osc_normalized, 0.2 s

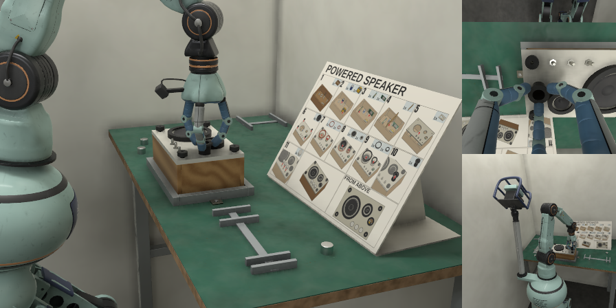R 314 -146 121, 0 0 -100, 50 86 0, 30, tips 0 -24 146, 20 11 146, -20 11 146. Base. Camera -30 -1246 481, 33 89 -32, 94 -34 0

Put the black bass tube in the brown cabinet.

[0.000, 0.000, -0.032, 0.000, 0.000, 0.000, 0.79, 0.000, 0.000, 0.000, 0.000, 0.000, 0.000, 0.000, 0.000, 0.000, 0.000, 0.000, 0.000]
